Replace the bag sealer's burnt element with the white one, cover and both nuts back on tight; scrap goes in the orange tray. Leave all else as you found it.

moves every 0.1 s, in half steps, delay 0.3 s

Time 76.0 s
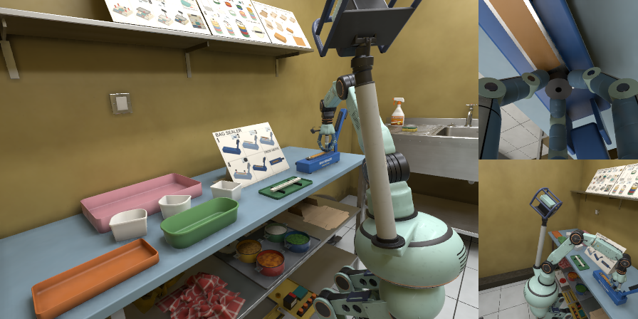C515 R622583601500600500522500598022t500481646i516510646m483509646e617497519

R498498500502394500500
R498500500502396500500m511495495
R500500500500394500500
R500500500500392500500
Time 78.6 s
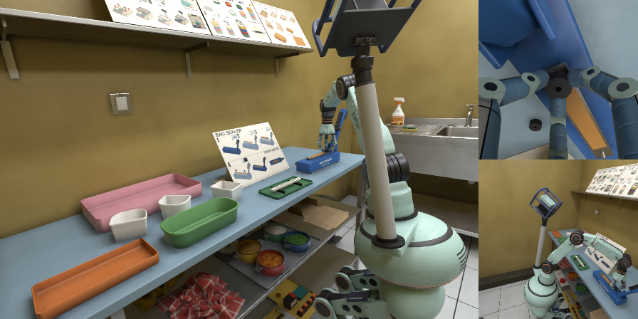C515 R622583601500600500471500404022t500481646i517509646m484509646e617497519

R500500500500584500500
R500500500500598500500
R500500500500602500500t500499500i501501500m498501500
R500500500500602500500t500499500i501501500m498501500
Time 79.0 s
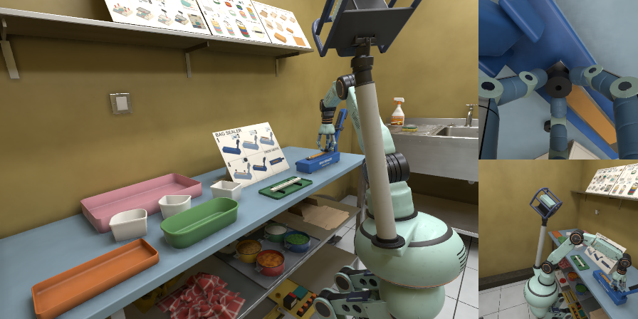C515 R622583601500600500447500415027t500478646i520510646m483510646e617497519

R500502500498604500500t500498500i501501500m498501500
R500502500498604500500i501501500
R500500500500602500500
R500498500500602500500
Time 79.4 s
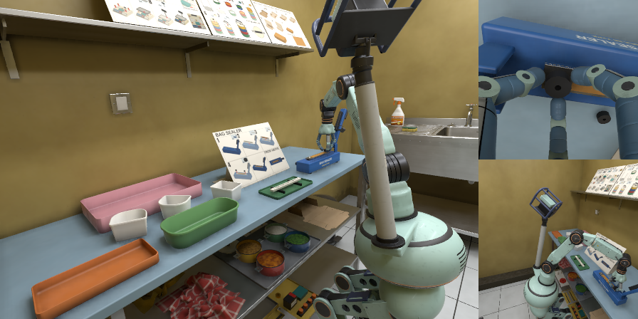C515 R622583601500600500404500474032t500476646i521511646m480512646e617497518

R500500500500602500500
R500502500500604500500
R500500500500602502500
R500500500500604502500
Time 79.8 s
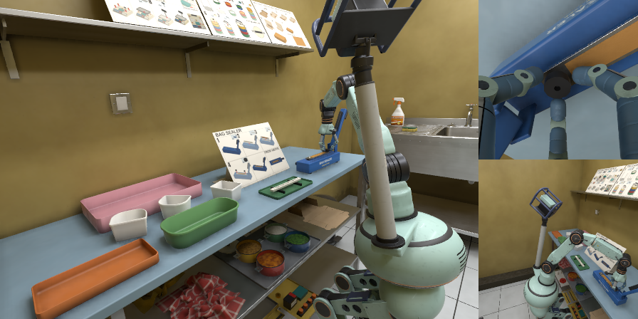C515 R622583601500600500413500549035t500474646i522512646m478513646e617497518

R502500500500604500500
R500500500498602500500
R500500500500602500500
R500500500500602500500
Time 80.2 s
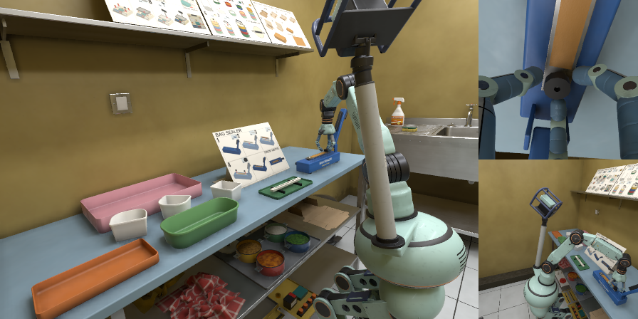C515 R622583601500600500472500596035t500474646i522512646m479512646e617497518

R500500498500604500500
R500500500500604500500
R500500500500602500500
R500500500500602502500
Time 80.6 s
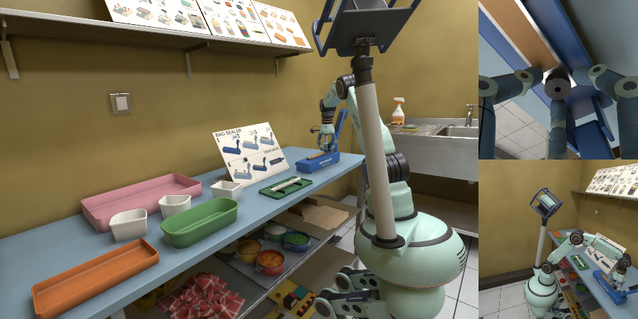C515 R622583601500600500546500589035t500474646i522512646m479512646e617497518

R500500500500602502500
R500500500500600500500
R500500500500592500500
R500500500500578500500t500500501
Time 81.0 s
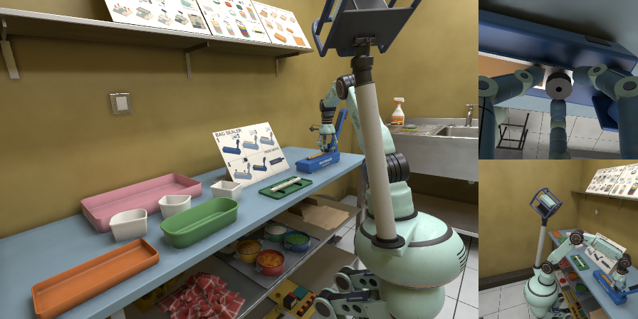C515 R622583601500600500595500530035t500474646i522512646m478512646e617497518

R500500500500546500500
hold
R500500500500502500500
hold
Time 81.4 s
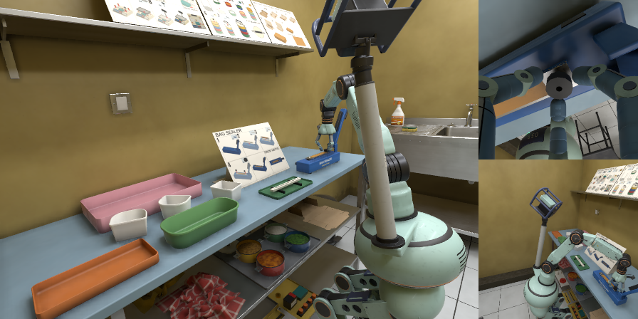C515 R622583601500600500593500463035t500474646i522512646m478512646e617497518

Rt500506500i496498501m503498501
R500500500500498500500
R500500500500496500500i496498500m504498500
R500500500500494500500t500503499i496498499m504498499
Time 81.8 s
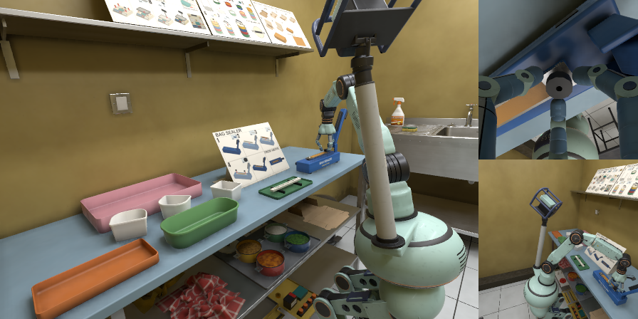C515 R622583601500600500590500457034t500475647i522512646m478512646e617497518

R500500500500486500500t500506497i492496496m508496496
R500500500500462500500t500504498i495497498m504497498
R500500500500436500500t500505498i495496497m505497498
R500500500500416500500t500505498i493495497m506497497
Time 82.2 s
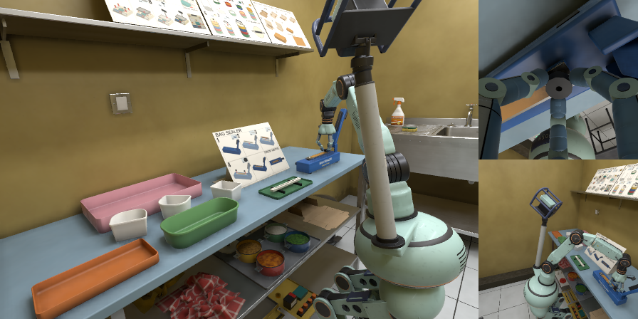C515 R622583601500600500592500461025t500480647i518511647m482510647e617497518

R500500500500402500500t500506498m508496497
R500498500500398500500t500507497i491494496m509496496
R500498500500398500500t500508497m510495496
R500500500500398500500
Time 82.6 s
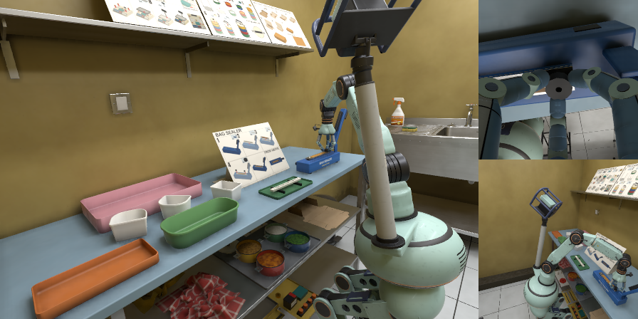C515 R622583601500600500599500511023t500481646i517510646m483509646e617497518

R500500500500398500500i492494496m510496496
R500498500502396500500t500507497m509496496
R500498500502400500500i493494496m509497496
R500500500500398500500t500506498i494495497m508497497
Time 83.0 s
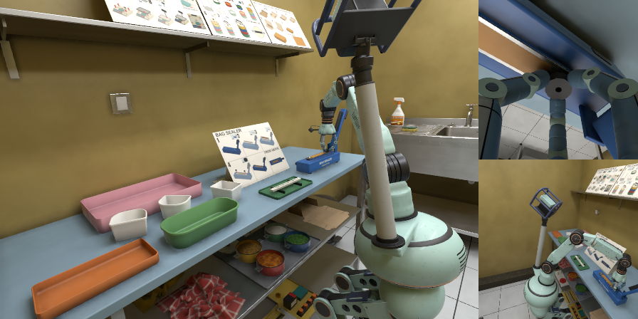C515 R622583601500600500563500577022t500482646i516510646m483509646e617497519

R500500500500396500500
R500500500500400500500
R498500500500398500500t500506498i494496497m507497497
R498500502500396500500t500505498i495496497m507498497
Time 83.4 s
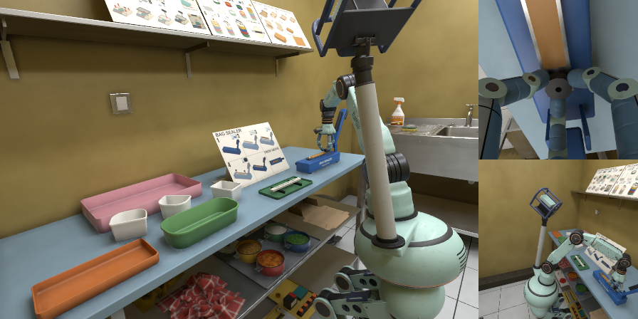C515 R622583601500600500492500600022t500481646i517510646m483509646e617497518

R498500502500396500500i496496498m506498498
R498500500502398500500t500505498i496497498m506499498
R498500500502398500500
R498500500500398500500t500505498m505499498
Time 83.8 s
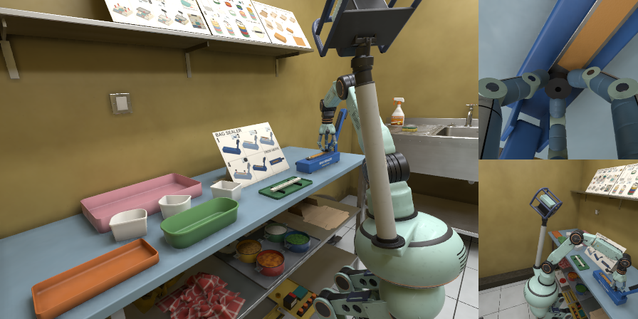C515 R622583601500600500425500566023t500481647i517509646m483509646e617497519

R498500500500398500500
R498500500500398500500
R498500500500396500500
R498500500500396500500
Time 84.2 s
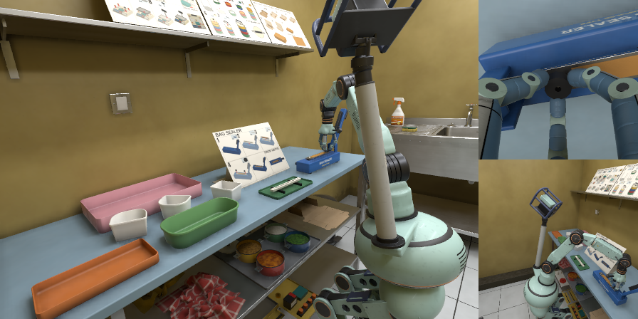C515 R622583601500600500400500495023t500481647i517509646m483509646e617497518

R498500500500400500500
R498500500500408500500
R498500500500422500500
R498500500500456500500t500506498i494496498m506498498
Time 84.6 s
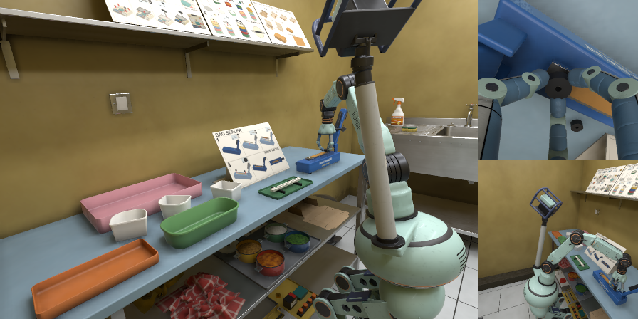C515 R622583601500600500431500427023t500481647i518509646m483509646e617497519

R498500498500484500500
Rm506497498
Rt500505498i494497497m505497498
Rt500504498i496498498m503498498
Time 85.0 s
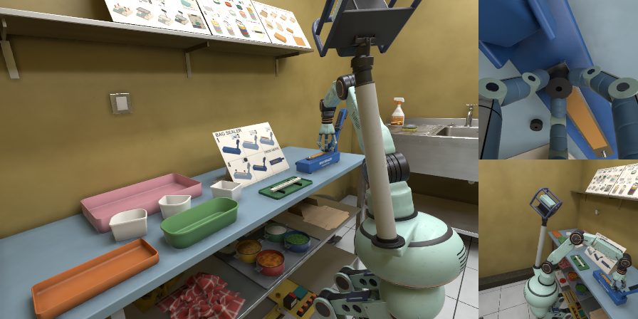C515 R622583601500600500471500404023t500481647i518509647m484510646e617497519

R498500500500506500500t500501499i499499499m501500499
R498500500500514500500t500499500i501501500m499501500
R500500500500538502500t500497500i502502500m497502500
R500500500500564502500t500495500i504503500m495502500
R500500500500586500500t500494500i504503500m496502500
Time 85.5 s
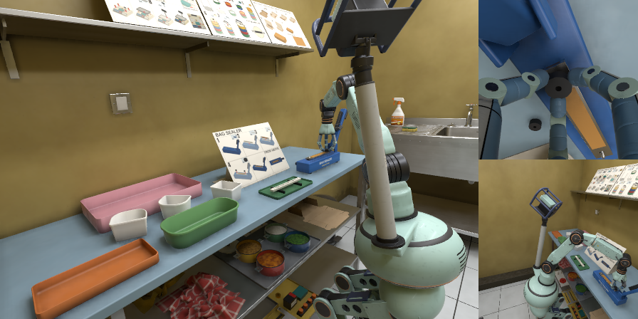C515 R622583601501600500470500405024t500480647i519509647m483510646e617497519

R500500500500598500500t500497500i502502500
R500500498500602500500
R500500500498602500500m499501501
R500500500498602500500
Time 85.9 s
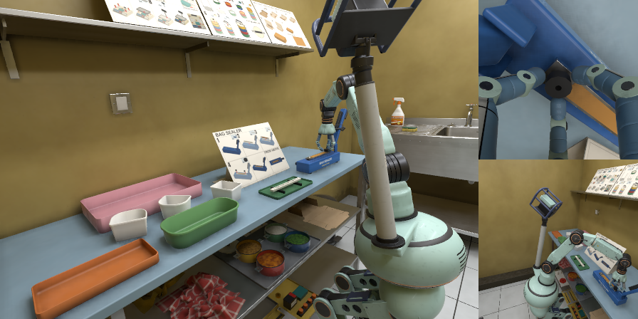C515 R622583601500600500433500426033t500475647i522512647m480512646e617497518

R500502500500602500500m499500500
R500500500500602500500
R500500500500602500500
R500500500500602500500
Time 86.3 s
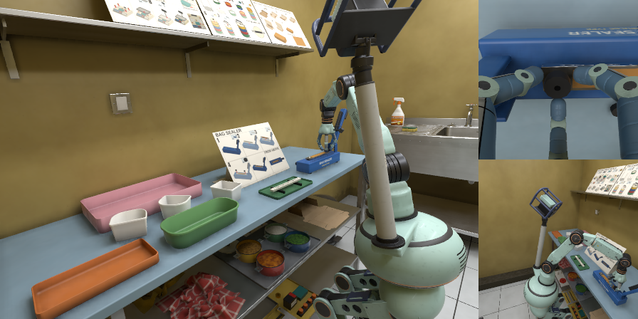C515 R622583601500600500400500494036t500474647i523513647m478513647e617497518

R500500500500602500500
R500500500498604502500
R500500500500604502500
R502500500500602500500
